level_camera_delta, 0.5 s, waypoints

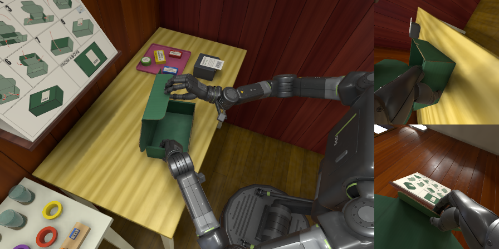R -42 600 568, -94 33 1, -33 -94 0, 12, tips 15 32 125, 20 58 126, 4 61 125, -13 59 122, -27 54 109. L -55 822 424, -53 84 12, -31 -6 -95, 13, tips 14 -40 124, 21 -69 125, 4 -67 125, -12 -65 121, -27 -65 109. Base. Camera 852, 3 81 58, 100 -4 0

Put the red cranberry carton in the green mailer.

R522459504500500477523t500489499i501514500m500511500r500514500l499520501 L499470497498500502535t501523500i500490500m500489500r500488500l500485500 B500500500
